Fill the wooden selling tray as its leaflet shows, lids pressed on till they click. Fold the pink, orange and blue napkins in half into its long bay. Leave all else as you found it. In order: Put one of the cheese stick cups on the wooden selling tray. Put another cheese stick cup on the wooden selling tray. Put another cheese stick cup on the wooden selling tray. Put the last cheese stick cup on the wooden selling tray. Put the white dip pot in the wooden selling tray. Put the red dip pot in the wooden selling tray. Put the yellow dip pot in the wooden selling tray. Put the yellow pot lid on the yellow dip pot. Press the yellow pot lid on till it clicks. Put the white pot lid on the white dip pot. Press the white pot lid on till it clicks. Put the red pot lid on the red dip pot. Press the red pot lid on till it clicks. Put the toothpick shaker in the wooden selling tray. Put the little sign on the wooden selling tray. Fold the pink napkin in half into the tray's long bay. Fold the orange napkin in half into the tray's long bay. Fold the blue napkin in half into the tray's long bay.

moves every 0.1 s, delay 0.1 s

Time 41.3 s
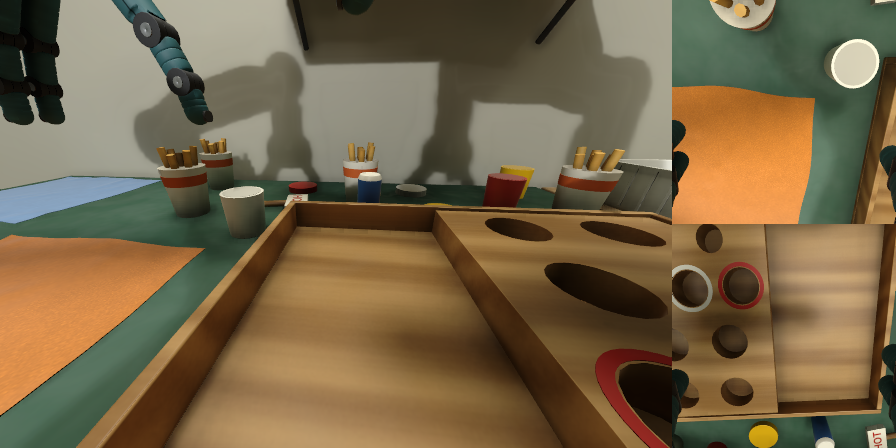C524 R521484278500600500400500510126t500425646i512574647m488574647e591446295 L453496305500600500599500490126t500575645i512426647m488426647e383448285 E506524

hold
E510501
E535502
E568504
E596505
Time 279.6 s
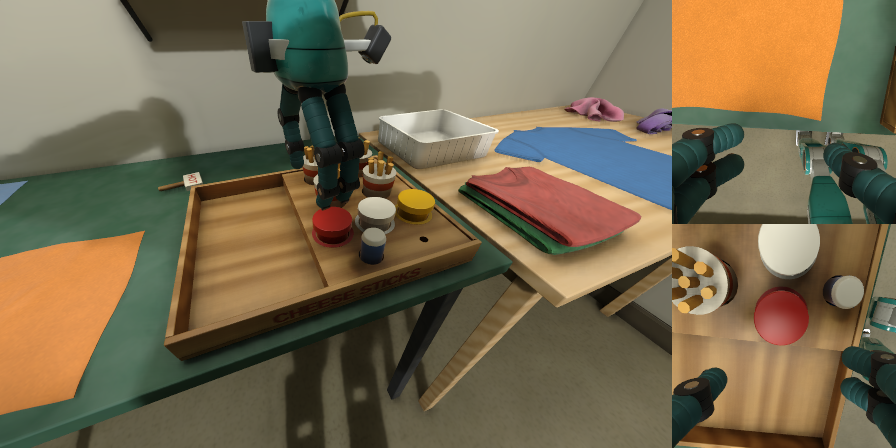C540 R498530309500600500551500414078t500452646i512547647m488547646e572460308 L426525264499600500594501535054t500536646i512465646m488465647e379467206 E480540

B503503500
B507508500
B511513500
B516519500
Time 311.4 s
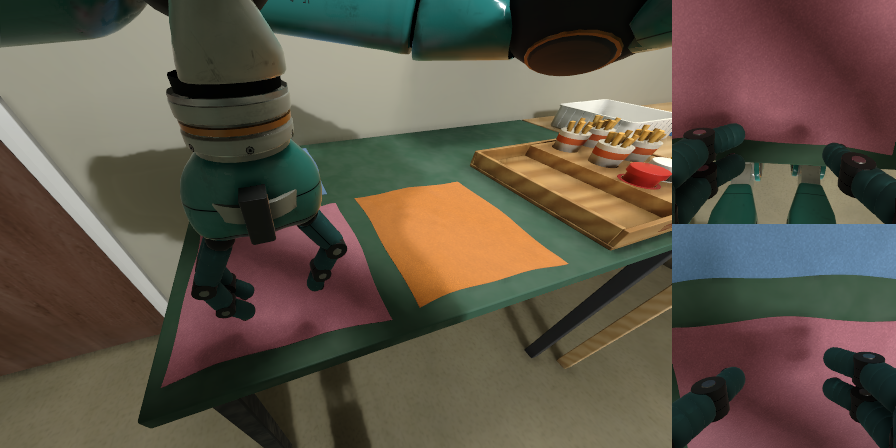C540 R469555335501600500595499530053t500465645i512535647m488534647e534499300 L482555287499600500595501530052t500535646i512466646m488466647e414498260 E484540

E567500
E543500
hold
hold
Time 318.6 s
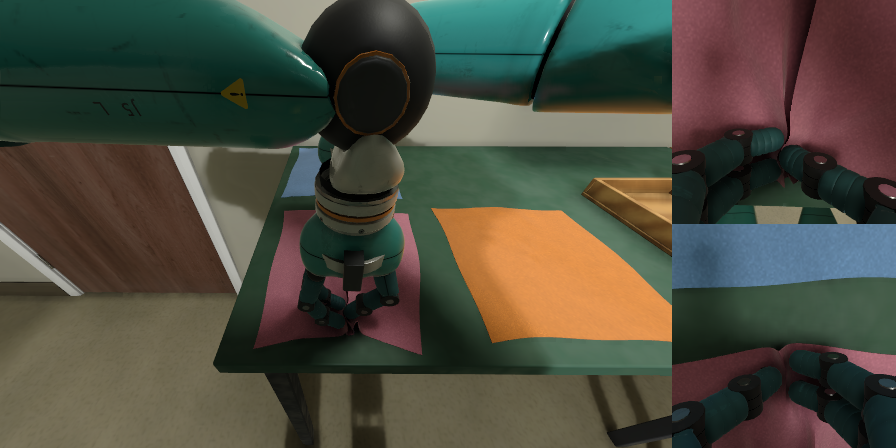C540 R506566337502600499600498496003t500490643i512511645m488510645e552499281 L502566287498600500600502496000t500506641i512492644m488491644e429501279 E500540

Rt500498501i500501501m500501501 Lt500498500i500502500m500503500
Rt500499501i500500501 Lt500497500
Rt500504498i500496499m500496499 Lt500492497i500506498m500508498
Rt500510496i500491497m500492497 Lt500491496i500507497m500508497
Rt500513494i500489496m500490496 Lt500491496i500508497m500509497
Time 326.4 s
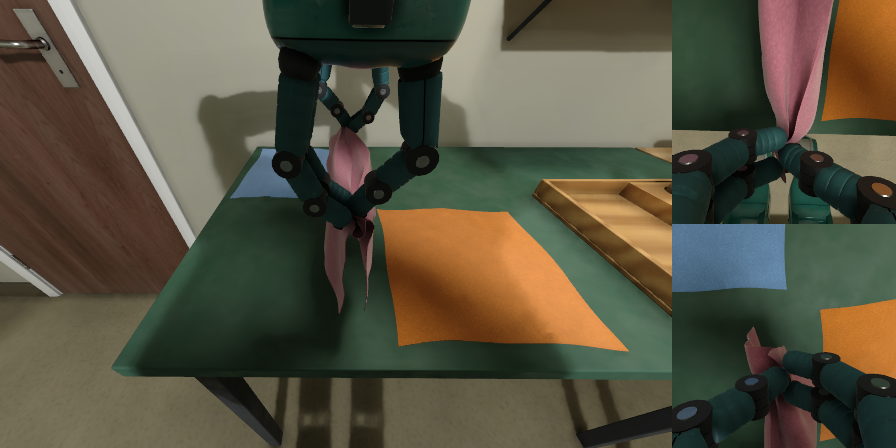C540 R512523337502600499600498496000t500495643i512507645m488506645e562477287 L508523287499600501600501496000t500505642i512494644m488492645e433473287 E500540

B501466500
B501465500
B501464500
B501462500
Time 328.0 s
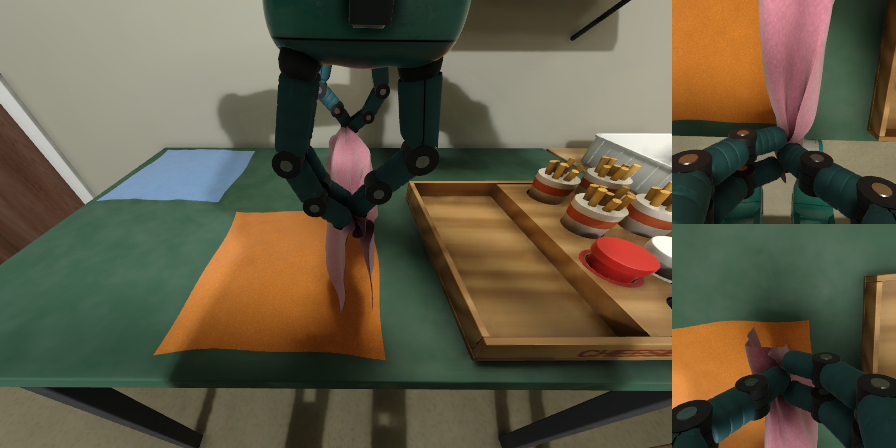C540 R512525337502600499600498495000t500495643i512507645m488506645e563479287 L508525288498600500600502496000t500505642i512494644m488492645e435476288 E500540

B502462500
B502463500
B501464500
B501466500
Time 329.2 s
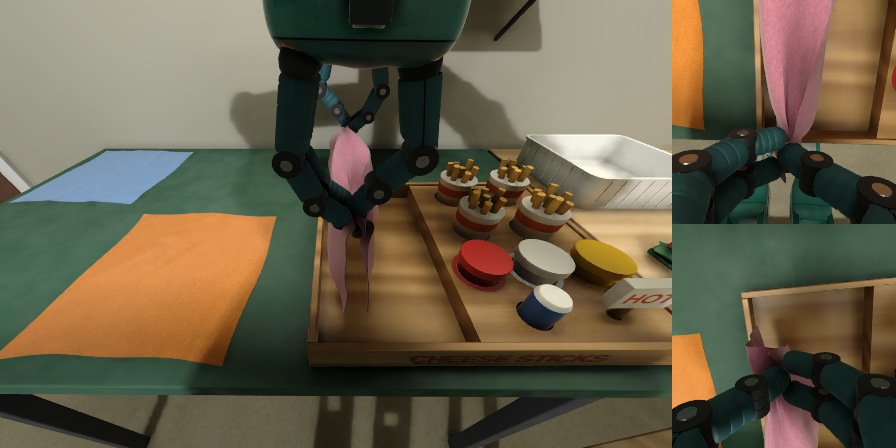C540 R514524336502600499600498495000t500495643i512507645m488506645e565478286 L510524286498600500600502495000t500505642i512494644m488492645e437474287 E500540

B500481500
B501483500
B501486500
B500488500
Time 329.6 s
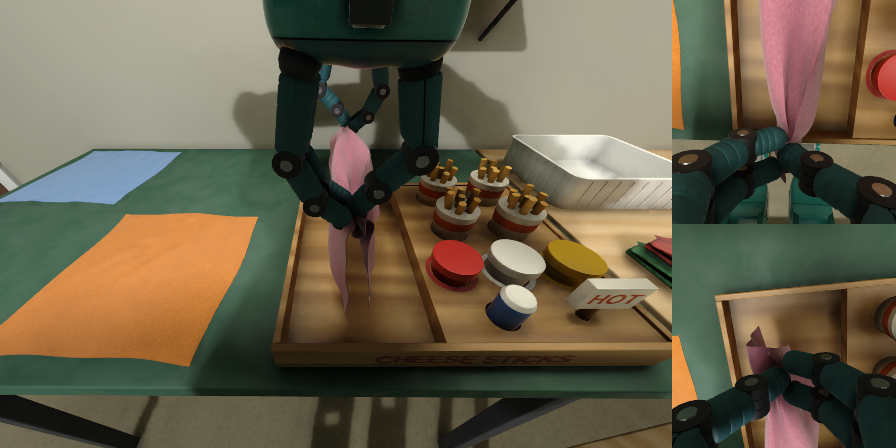C540 R506527335502600499600498496000t500495643i512507645m488506645e557481285 L502527285498600501600502496000t500505642i512494644m488492645e429478285 E500540

B500490500
B500492500
B500495500
B500497500
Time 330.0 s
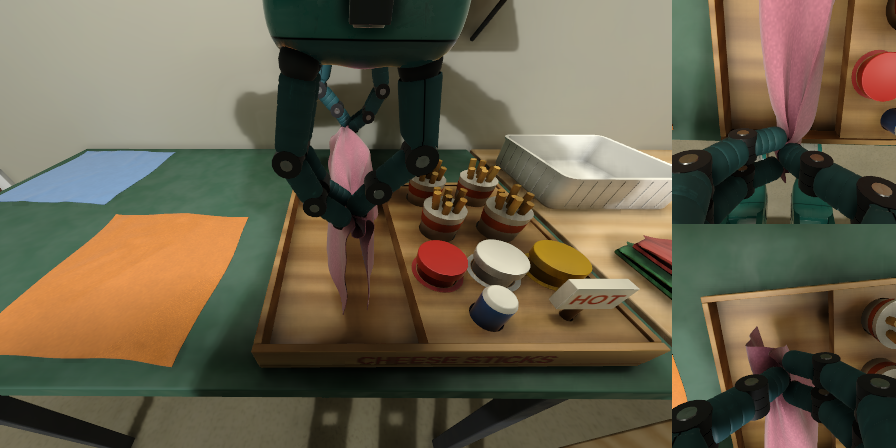C540 R508524337502600499600498495000t500495643i512507645m488506645e559479287 L504524287498600501600502496000t500505642i512494644m488492645e430475287 E500540

hold
hold
hold
L500500500
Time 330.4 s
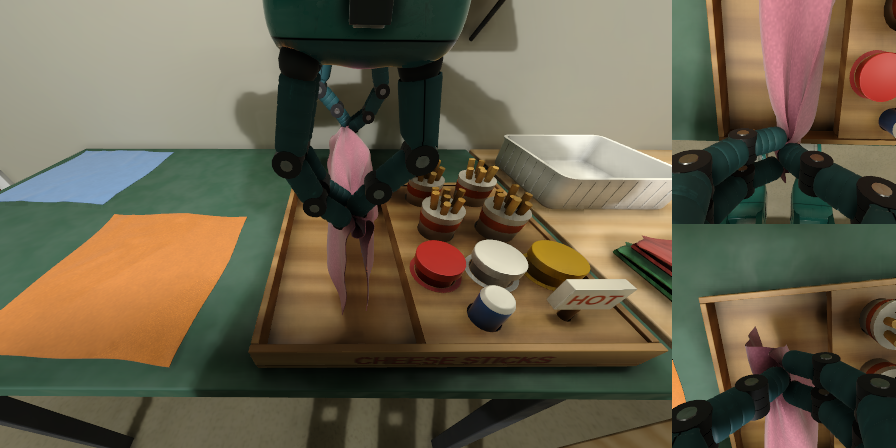C540 R508525337502600499600498495000t500495643i512507645m488506645e559479287 L503525287499600500600502496000t500505642i512494644m488492645e431475287 E500540

hold
hold
hold
hold
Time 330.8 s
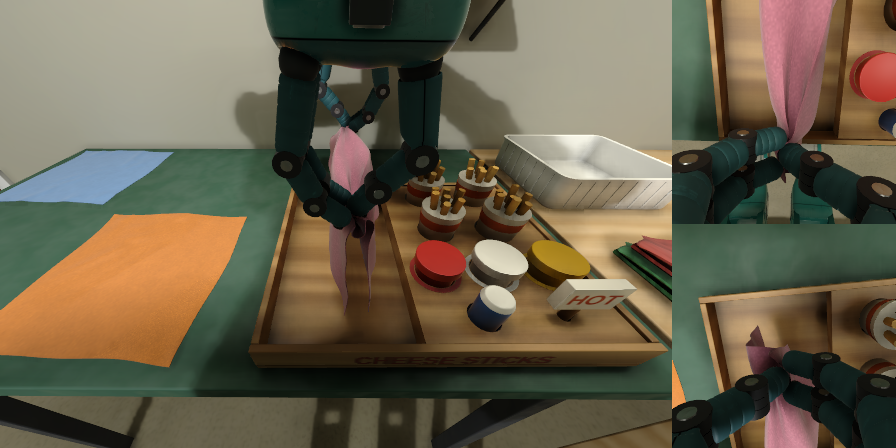C540 R508525337502600499600498495000t500495643i512507645m488506645e559479287 L503525287499600500600501496000t500505642i512494644m488492645e430475287 E500540

hold
hold
hold
hold
hold
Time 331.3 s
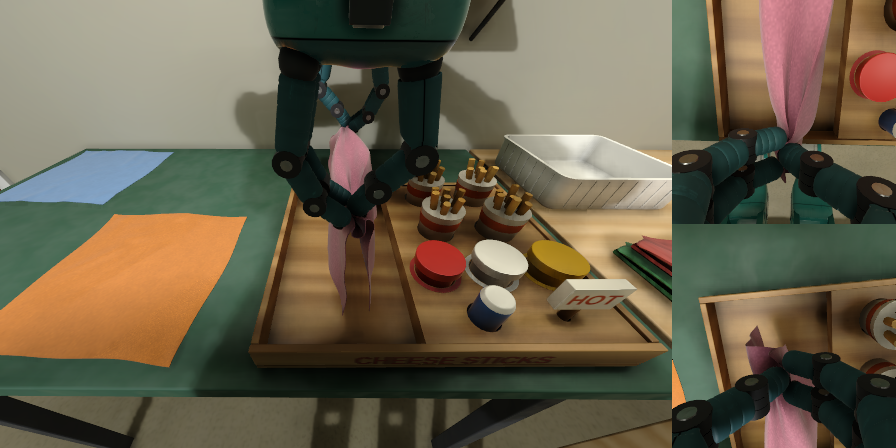C540 R508525337502600499600498495000t500495643i512507645m488506645e559479287 L503525287499600500600502496000t500505642i512494644m488492645e430475287 E500540

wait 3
R501501500 L502502500
R503503500 L503504500
R507506500500499500500 L506507500500499500500
R510508500 L510510500
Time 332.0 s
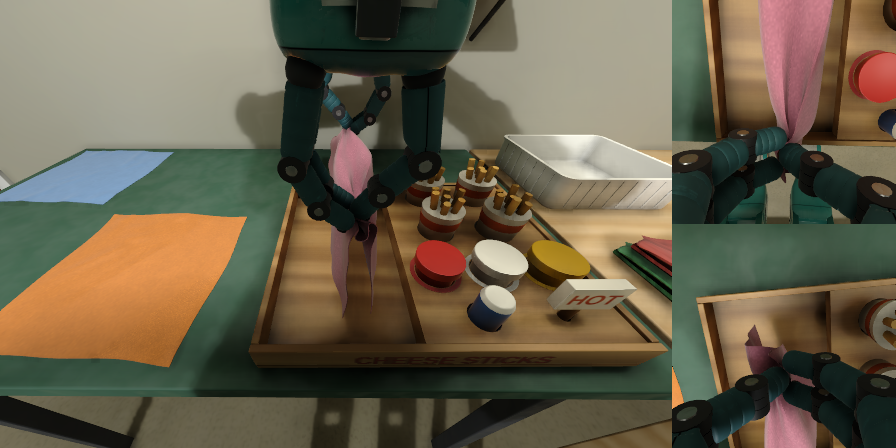C540 R509526337502600499600498496000t500495643i512507645m488506645e560480286 L505526287498600500600502496000t500505642i512494644m488492645e432476287 E500540

R512510500500499501500 L513513500500499499500
R514510500501498501500 L515513499501499499500
R515509500 L515512499501498499500
R515508500 L517509500
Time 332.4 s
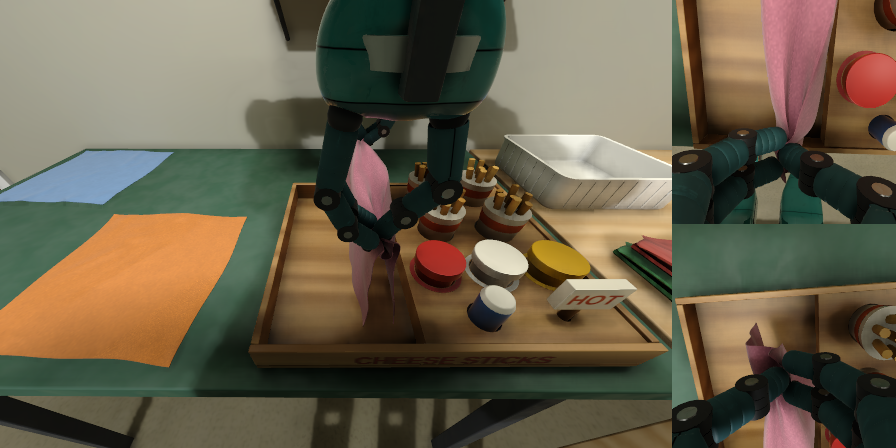C540 R515530337501600500600499498000t500495643i512507645m488506645e567483285 L511532287499600501600501498000t500505642i512494644m488492645e437479287 E500540

R516507500 L518508500
R516506500 L518507500500500500500
R516505500 L517506499
R514503500 L515504499
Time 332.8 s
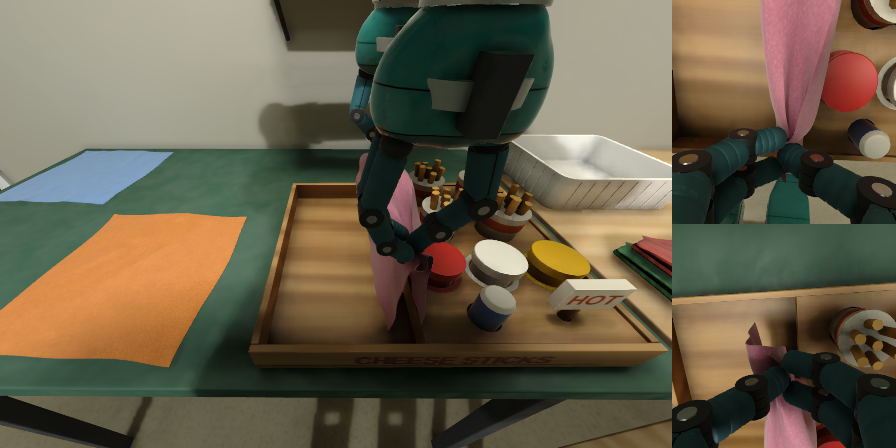C540 R521532337501600500600499498000t500495643i512507645m488506645e571484284 L518535287499600501600501499000t500505642i512494644m488492645e443480287 E500540

R510502500 L511502500
R505501500 L507501500
R502500500 L503501500
hold
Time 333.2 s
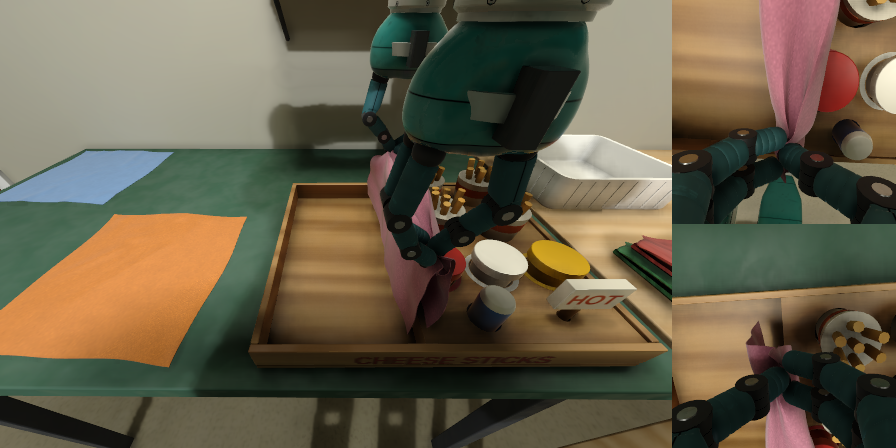C540 R524533336501600500600499498000t500495643i512507645m488506645e575485284 L522535287500600501600500499000t500505642i512494644m488492645e448480287 E500540

hold
hold
hold
R500500501
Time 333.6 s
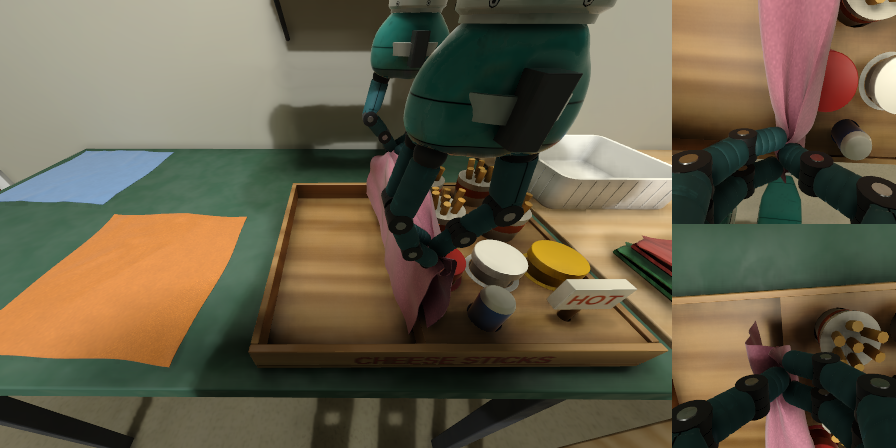C540 R525533336501600500600499498000t500495643i512507645m488506645e575485284 L522536287500600501600500499000t500505642i512494644m488492645e448480287 E500540

hold
hold
R499501500 L500501500
R499504500 L499504500
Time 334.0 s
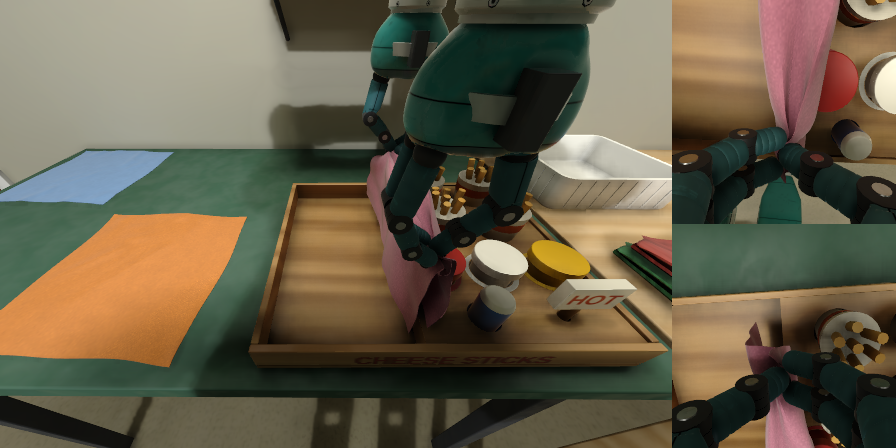C540 R525533337501600500600499498000t500495643i512507645m488506645e575485284 L522536287500600501600500499000t500505642i512494644m488492645e448480287 E500540

R497507500 L497507499
R495510500500500501500 L495510499
R491510500500500502500 L492511500500500502500
R487511500500500504500 L489510500500500504500
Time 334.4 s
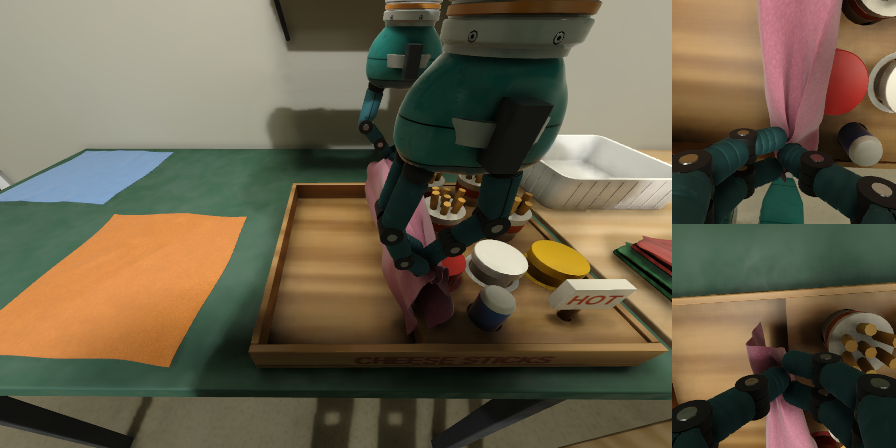C540 R523537336500600500600500498000t500495643i512507645m488506645e574486283 L520539287499600501600501498000t500505642i512494644m488492645e447482286 E500540

R485510501500500504500 L487509500500500504500
R485510501500500505500 L486509500500500504500
R486509500500500505500 L485509501500500505500m500509497
R486509500500500505500 L486509500500500505500
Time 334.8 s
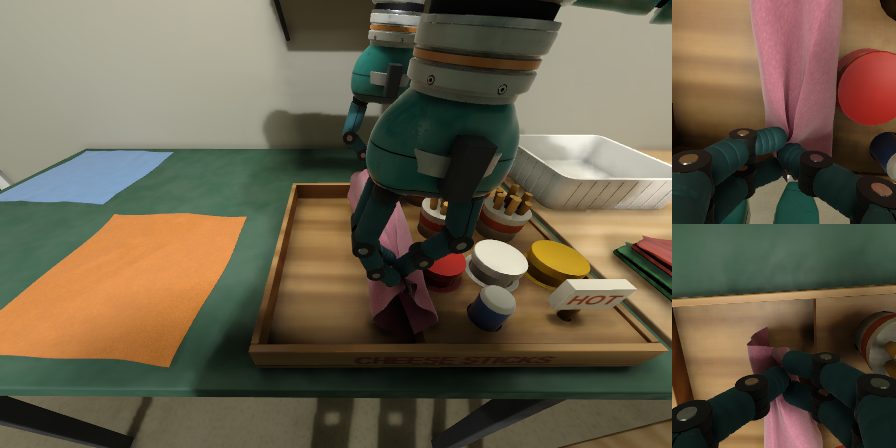C540 R516541337494600500600506498000t500495643i512507645m488506645e571489283 L514543287493600501600507498000t500505642i512494644m488493644e444483286 E500540

R486509501500500504500 L486508500500500505500
R485509501500500504500 L486508500500500505500t500490495i500508497
R486508500500500504500 L487507500500500504500
R488507500501500504500 L488506500500500504500
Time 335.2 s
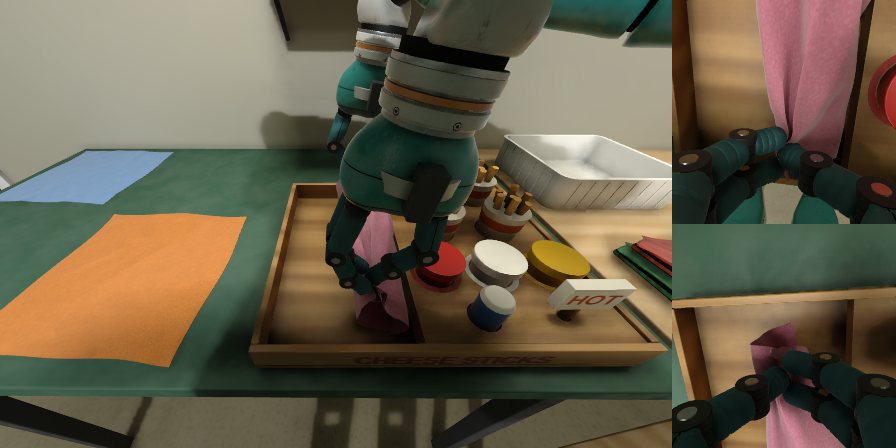C540 R510545337487599500599513498000t500495643i512507645m488506645e568491283 L508547287486599501599514498000t500505642i512494645m488493645e443483286 E500540

R492505500501500503500 L492504500t500489495m500509496
R495503500500500502500 L495503500500500502500
hold
Li500509496
